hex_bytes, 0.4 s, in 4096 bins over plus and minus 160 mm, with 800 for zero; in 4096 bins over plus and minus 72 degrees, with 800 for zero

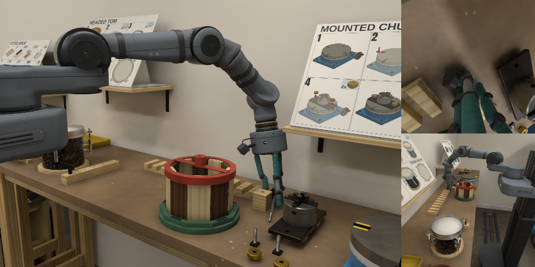R 220 395 917, 14 97 -19, 92 -20 -33, 28. Base. Camera 414, 0 22 98, 100 -1 0

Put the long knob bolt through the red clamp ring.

8027F9803800800800F00800800800
